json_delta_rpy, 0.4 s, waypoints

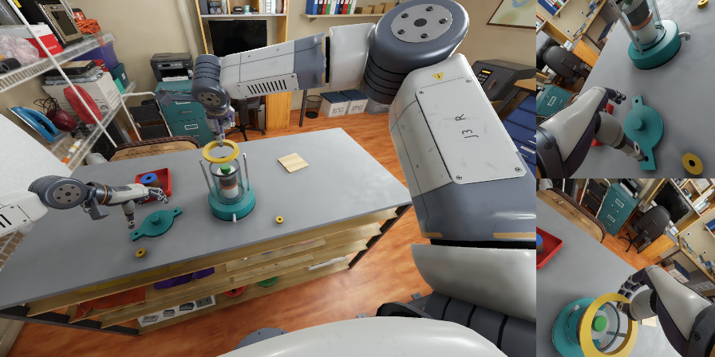R 630 -1 256, 0 0 -100, 100 -3 0, 8, tips 15 34 125, 24 57 125, 6 57 126, -10 43 56, -22 42 51. L 556 271 72, 0 0 -100, -68 73 0, 96, tips 15 13 123, 23 -106 124, 6 -106 126, -10 -40 66, -21 -39 59. Base. Camera 128 -21 568, 68 -18 -71, -26 -97 0

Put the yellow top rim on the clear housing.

{"right": {"position": {"x": 1.5, "y": -0.1, "z": -35.8}, "rotation": {"roll": 0.1, "pitch": -0.4, "yaw": -0.4}, "grip": 0.00, "thumb": {"thumb_x": 2.2, "thumb_y": 14.3, "thumb_z": -5.1}, "index": {"index_x": -1.7, "index_y": -6.1, "index_z": -1.7}, "middle": {"middle_x": -0.6, "middle_y": -6.0, "middle_z": -3.2}, "ring": {"ring_x": -0.1, "ring_y": 0.2, "ring_z": 0.0}, "little": {"little_x": 0.3, "little_y": 0.1, "little_z": 0.0}}, "left": {"position": {"x": -1.9, "y": -1.4, "z": -31.2}, "rotation": {"roll": 0.2, "pitch": 0.1, "yaw": 0.2}, "grip": 0.72, "thumb": {"thumb_x": -0.1, "thumb_y": -15.6, "thumb_z": 1.4}, "index": {"index_x": -0.1, "index_y": 24.7, "index_z": 1.3}, "middle": {"middle_x": 0.0, "middle_y": 20.3, "middle_z": -0.7}, "ring": {"ring_x": 0.0, "ring_y": 0.1, "ring_z": 0.0}, "little": {"little_x": 0.6, "little_y": -0.1, "little_z": -0.5}}}
